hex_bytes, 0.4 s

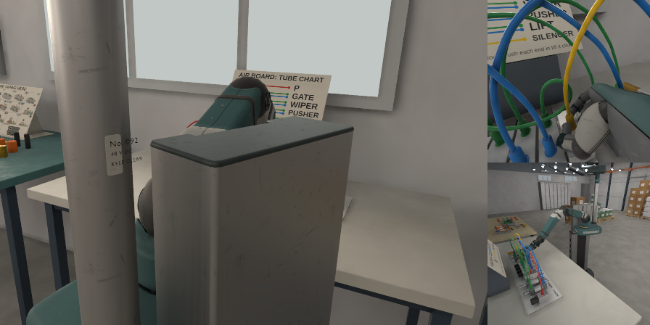R 121 445 1269, -33 65 68, 88 -3 47, 6, tips 17 32 106, 18 60 109, 7 45 63. Base. Camera 502, 1 29 96, 100 -4 0

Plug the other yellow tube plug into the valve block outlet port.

80C70869C800800800E3680D8038018088367F28007F387F800800800
